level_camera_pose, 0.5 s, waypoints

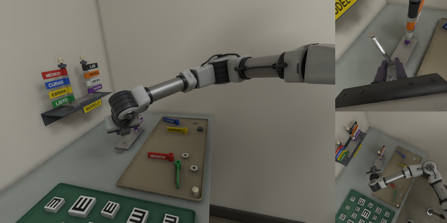R -196 307 567, -29 71 64, 91 0 42, 22. Camera 381, -2 38 92, 100 5 0
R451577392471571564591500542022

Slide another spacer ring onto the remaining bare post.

R451588392471571564591500542000
